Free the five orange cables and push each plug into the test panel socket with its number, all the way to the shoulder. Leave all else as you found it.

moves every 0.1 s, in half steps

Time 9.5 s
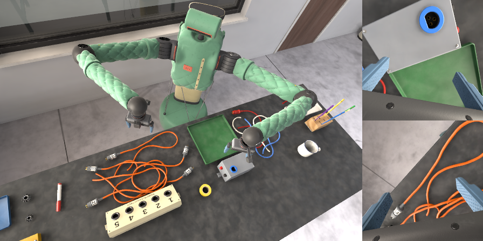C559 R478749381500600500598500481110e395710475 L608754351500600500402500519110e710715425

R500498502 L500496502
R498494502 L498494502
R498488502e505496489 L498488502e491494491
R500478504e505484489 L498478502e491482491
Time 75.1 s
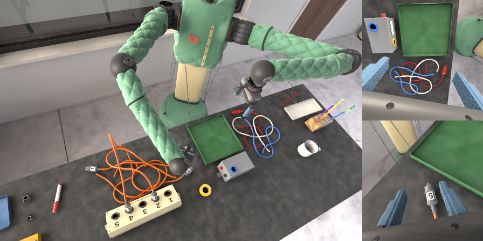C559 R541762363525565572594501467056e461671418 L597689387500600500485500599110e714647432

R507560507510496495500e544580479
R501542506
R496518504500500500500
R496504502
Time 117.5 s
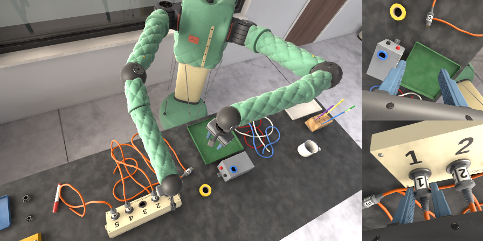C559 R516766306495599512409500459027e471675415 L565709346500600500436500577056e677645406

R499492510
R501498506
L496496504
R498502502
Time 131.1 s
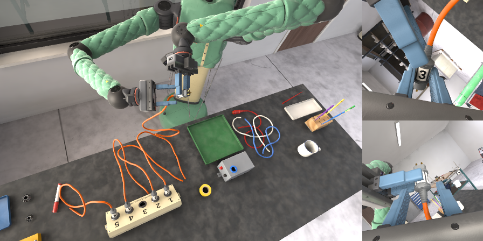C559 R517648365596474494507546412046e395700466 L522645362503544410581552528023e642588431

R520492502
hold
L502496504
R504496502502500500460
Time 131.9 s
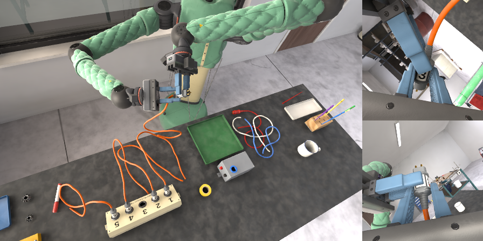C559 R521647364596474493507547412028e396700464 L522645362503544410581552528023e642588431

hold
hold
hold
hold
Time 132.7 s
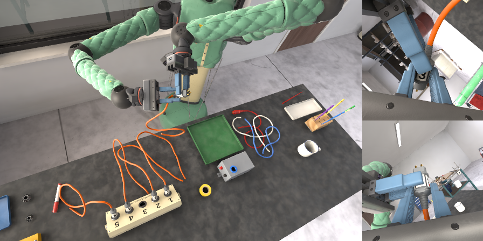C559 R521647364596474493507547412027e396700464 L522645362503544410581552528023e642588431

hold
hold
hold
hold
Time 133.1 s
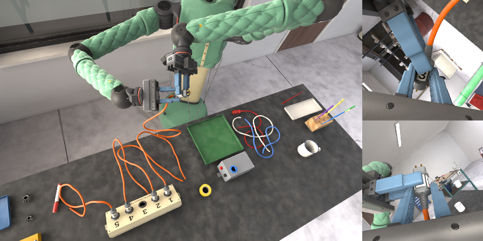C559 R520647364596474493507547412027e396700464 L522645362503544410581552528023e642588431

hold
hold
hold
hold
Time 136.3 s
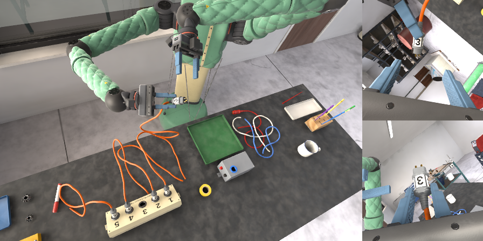C559 R517651360598484494502546411027e396693464 L526636377502546411580552529072e649583439

R450578421505502552500 L544482552511500505527e541506508
R449584419508504555500 L538484540511498505500e535508504
R449592417512506557500 L532488533508498503500e524506501
R453596420516508557500 L521492524506500501500
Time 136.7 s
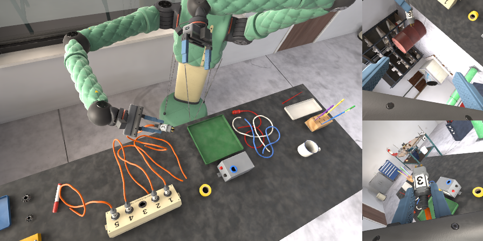C559 R505672340596527492479548415027e400678459 L535633387501553415578552534109e659583443

R460602424516510557500 L512494515504500502500
R466606427518512556500e568448439 L507496507
R470612429518514556500e579452429
R472612428518516556500
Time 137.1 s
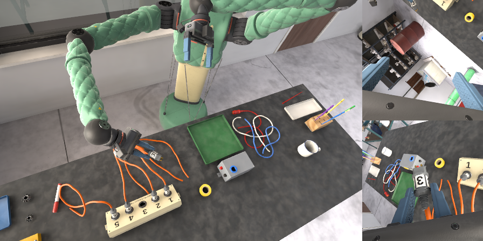C559 R496696323577564491454546424027e412666448 L536632389501555416578552535109e660583444

R475610430520518554500
R475610432520518554500
R473608434518520552500
R473610438516522553500
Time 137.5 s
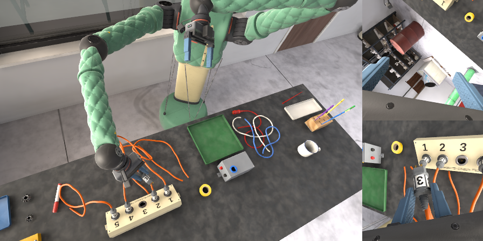C559 R489721307545589495428533439027e431662434 L536632389501555416578552535109e660583444

R478612448516522553500e637532423
R484616459515522551500e643546427
R491610473513520545500
R497596486510516535500
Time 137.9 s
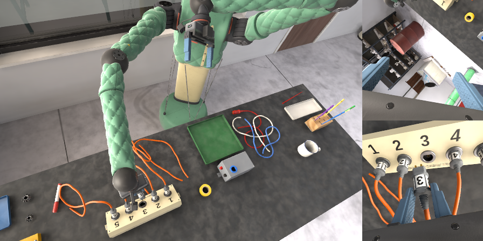C559 R484743298515599500413513453027e454667421 L536632389501555416578552535109e660583444

R502578496507512527500
R502554502504506516500 L498496504
R504530504501502506500
R501512506
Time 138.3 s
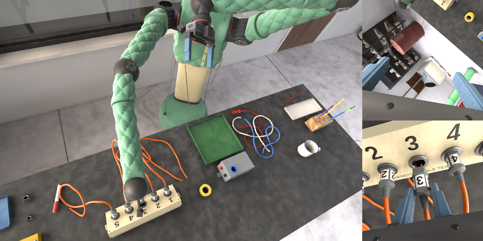C559 R484758296498600504408500460027e463674417 L536632389501555416578552535109e660582444

hold
hold
hold
R500498504
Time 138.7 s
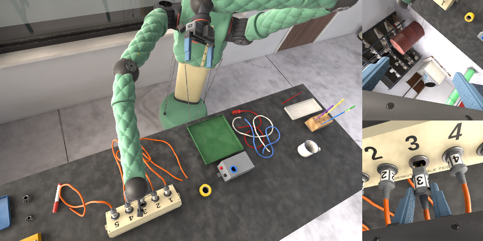C559 R484759296499600504408500460027e463674417 L536632389501555416578552535109e660583444

R500498504500500502500
L496498504
L494498505
hold
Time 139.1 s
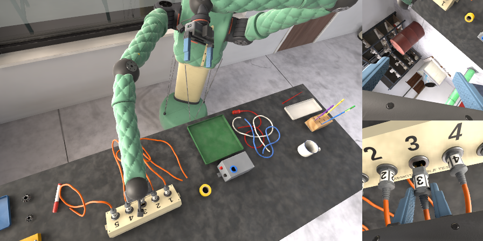C559 R484759296498600504408500460027e464674417 L536632389501555416578552535109e660582444

hold
R498496504
hold
R500500504502500500500
R500506502504500502500
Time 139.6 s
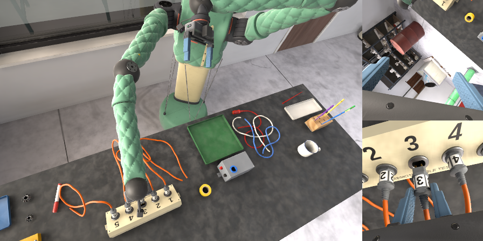C559 R484760296498600505408500460027e464675417 L536632389501555416578552535109e660582444

R502510498504502504500
R504510498
R504512498
R504514498
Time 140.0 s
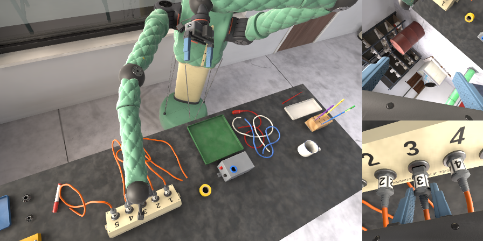C559 R484762295497600507408500461027e470680415 L536632389501555416578552535109e660582444

R504514498
R504514500
R504518500
R506520499
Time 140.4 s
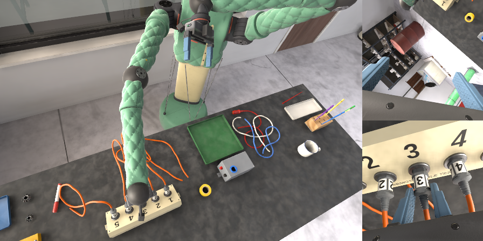C559 R485763294497600507408500461027e473683414 L536632389501555416578552535109e659583443

R506522499
R506520499
R506520499
R506520501
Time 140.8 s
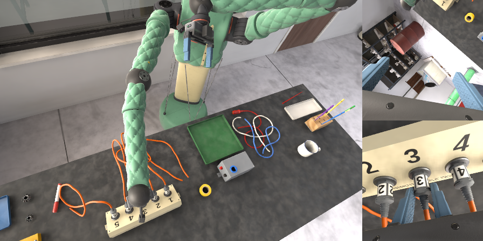C559 R485765293496600508408500461027e477686414 L536632389501555416578552535109e659583443

R506518503
hold
hold
hold
R504516504
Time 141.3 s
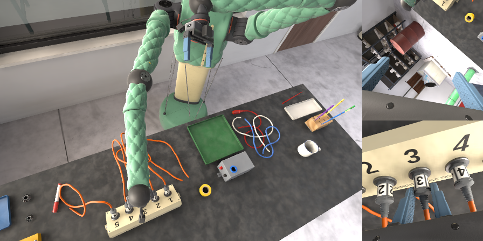C559 R485765293496600508408499461027e478687413 L535632389501555416578552535109e659583443

R503506508
R499496514
R499494514
R499494514
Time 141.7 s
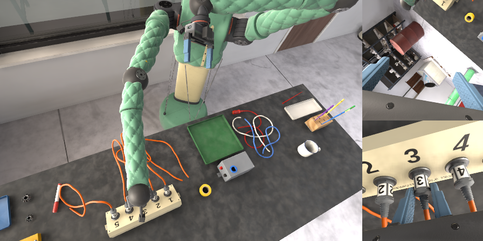C559 R485765293496600507408499461027e473683414 L536633388501555416578552535109e660583443

hold
R501492514 L501494508
hold
hold
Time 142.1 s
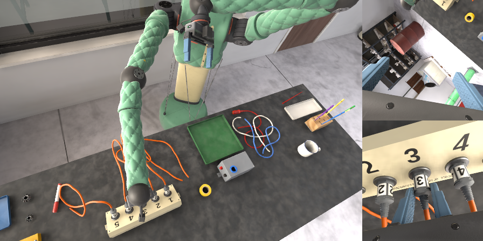C559 R485765293496600506408499461027e471681415 L536632388501555416578552535109e660582444

R501496512502498500519 L499496506
R501498510
hold
R499500508
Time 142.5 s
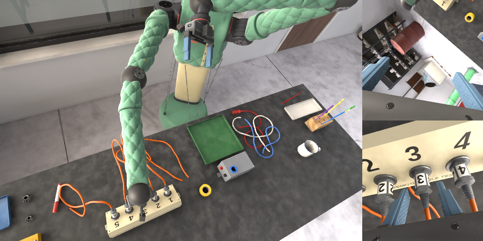C559 R485765294496600506408499461046e472682415 L536632389501555416578552535109e660582444

L498500500
R500498504
R498478504
R499460506
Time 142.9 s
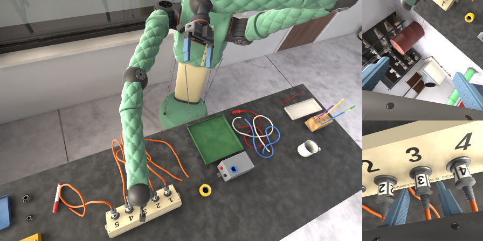C559 R486764293497600507408500460046e473682414 L536632388501555416578552535109e660583444

R501444506
R500434504
R496424498498500498500
R489420495494500497533 L500498502
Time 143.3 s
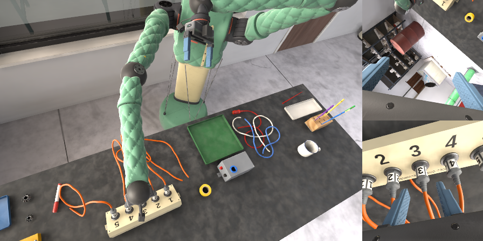C559 R485751292497600506408500460046e472676415 L536632389501555416578552535109e660582444

R477412488487500495500
R466412485483500494500
R462420486483500492500
R464432486483500492500
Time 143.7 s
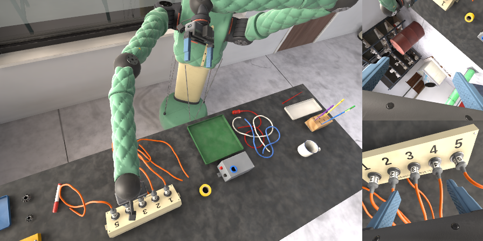C559 R479733288502600495408500460079e465666418 L536632389501555416578552535109e660583444

R473448489485500493500
R483468494489500495500
R492482499
hold
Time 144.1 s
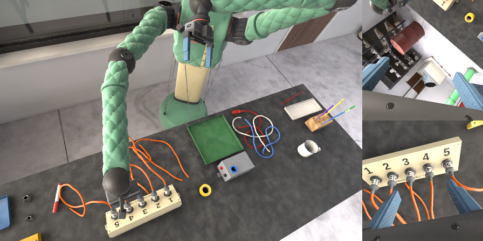C559 R475726286505599488408500460079e460663420 L535632389501555416578552535109e660583444

R502496504
hold
R501496506
hold
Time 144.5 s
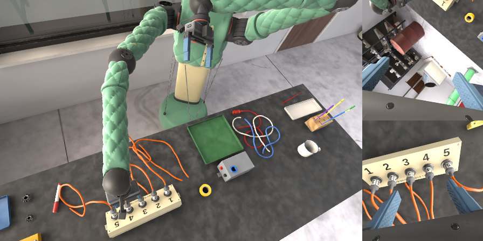C559 R475726285505599488408500460079e460663420 L535632389501555416578552535109e660583444

hold
R499496506
hold
R499496506
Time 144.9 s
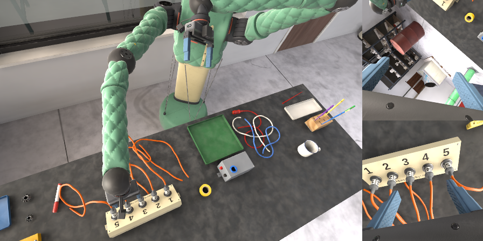C559 R475726285505599488408500460079e460662420 L535632389501555416578552535109e660583444

hold
hold
hold
hold
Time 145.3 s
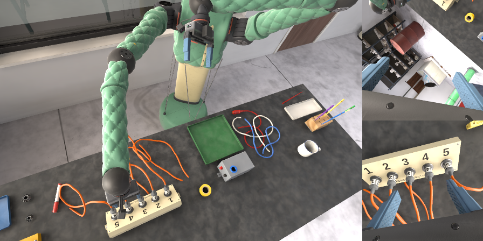C559 R475726286505599488408500460079e460662420 L536632389501555416578552535109e660583444

done
